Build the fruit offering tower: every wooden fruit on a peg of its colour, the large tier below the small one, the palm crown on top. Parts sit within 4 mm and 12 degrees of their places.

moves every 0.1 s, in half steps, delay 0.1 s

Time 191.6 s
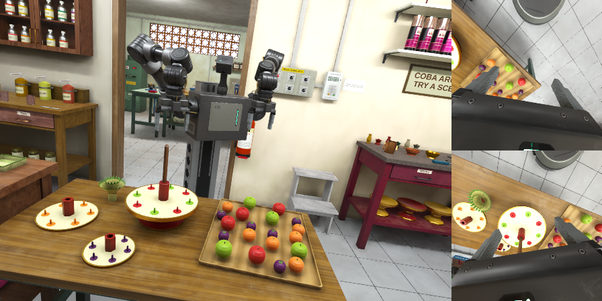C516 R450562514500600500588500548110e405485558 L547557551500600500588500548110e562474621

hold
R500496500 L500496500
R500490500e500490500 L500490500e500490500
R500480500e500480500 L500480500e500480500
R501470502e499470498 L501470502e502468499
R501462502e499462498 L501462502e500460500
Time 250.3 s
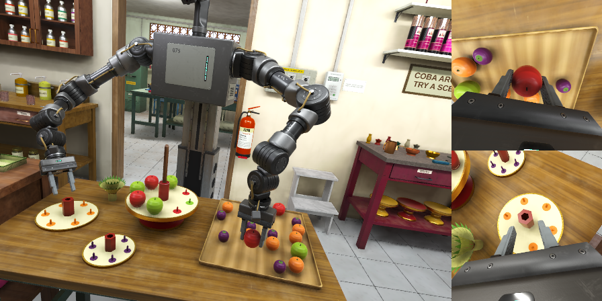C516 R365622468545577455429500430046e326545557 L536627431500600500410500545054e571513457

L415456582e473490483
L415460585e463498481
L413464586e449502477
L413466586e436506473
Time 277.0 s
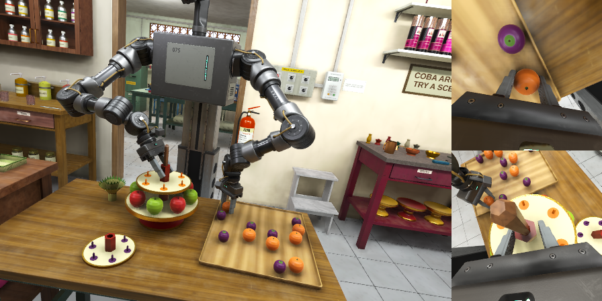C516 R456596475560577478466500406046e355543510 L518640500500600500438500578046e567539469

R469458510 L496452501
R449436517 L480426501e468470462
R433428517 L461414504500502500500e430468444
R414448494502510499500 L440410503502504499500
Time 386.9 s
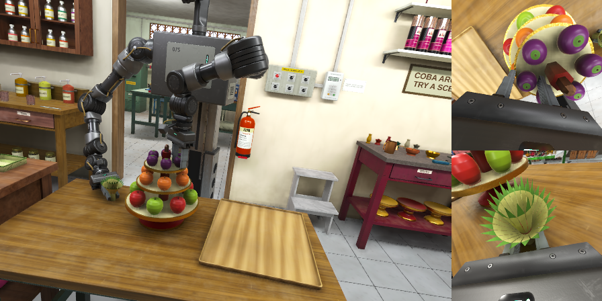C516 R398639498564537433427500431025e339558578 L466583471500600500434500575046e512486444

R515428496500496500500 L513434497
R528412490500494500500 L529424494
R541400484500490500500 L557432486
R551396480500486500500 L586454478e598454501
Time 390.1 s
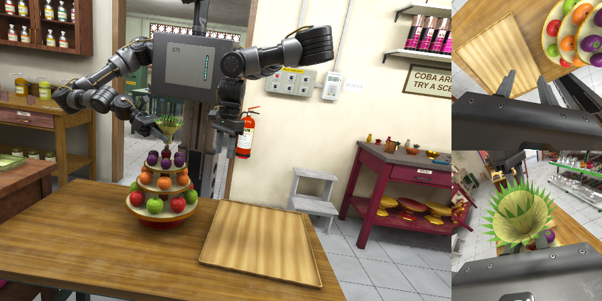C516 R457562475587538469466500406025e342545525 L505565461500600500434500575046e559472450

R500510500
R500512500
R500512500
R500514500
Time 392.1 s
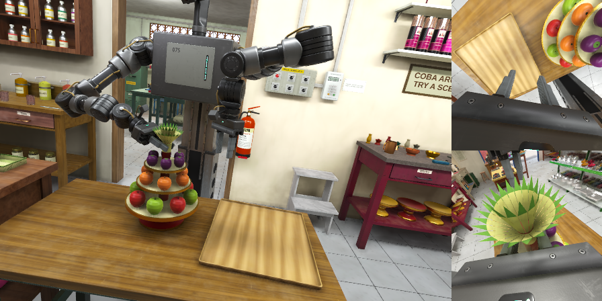C516 R457569475588537469467500406032e343549528 L505566461500600500434500575046e559472450

R500500500501500502512
hold
R500500500500500500500
R490494506
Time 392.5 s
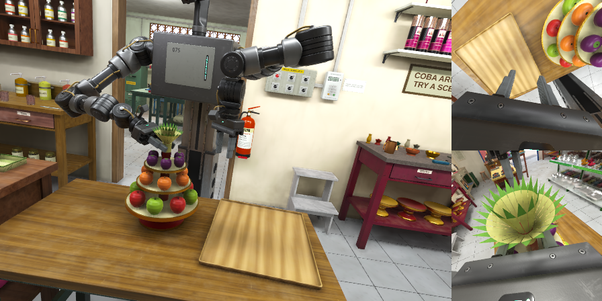C516 R457570475587538469467500406044e343548528 L505566461500600500434500575046e559472450

R472488510
R450478518
R433472523
R425468526
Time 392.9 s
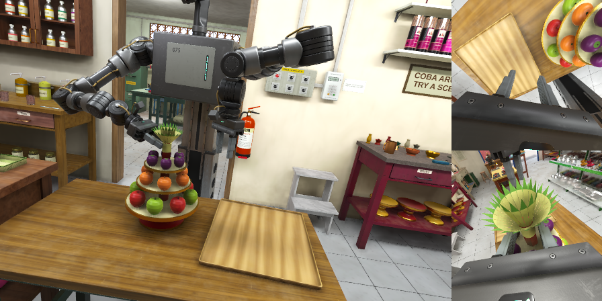C516 R451567477587538469467500406044e339546531 L505566461500600500434500575046e559472450

R425468526
R437472524
R450476518
R469486510
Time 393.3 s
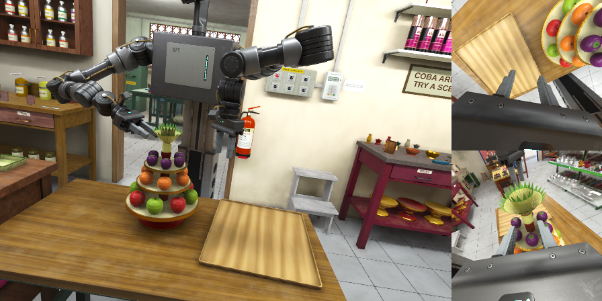C516 R437561482587538469467500406044e327538540 L505565461500600500434500575046e559472450

R485494504
hold
hold
R502500499
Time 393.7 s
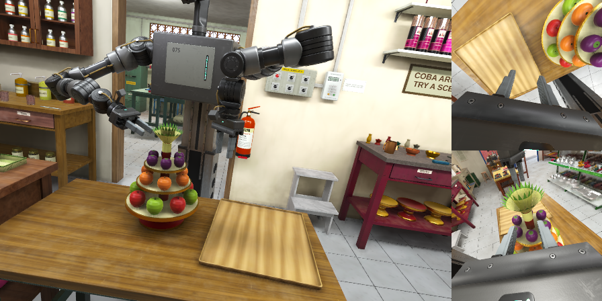C516 R434560483587538469467500406044e324535543 L505566461500600500434500575046e559472450

hold
hold
hold
hold
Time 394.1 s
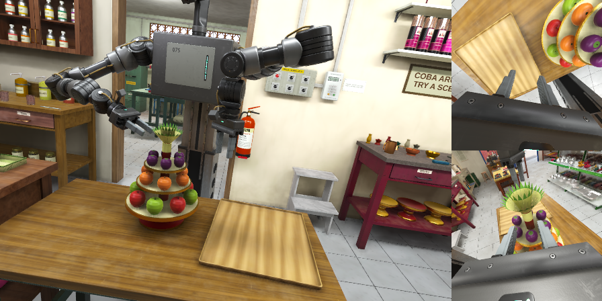C516 R434560483587538469467500406044e324535543 L505565461500600500434500575046e559472450

hold
hold
hold
hold
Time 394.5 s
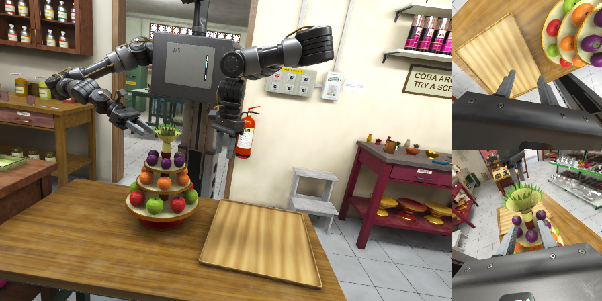C516 R434560483587538469467500406044e324535543 L505565461500600500434500575046e559472450

done
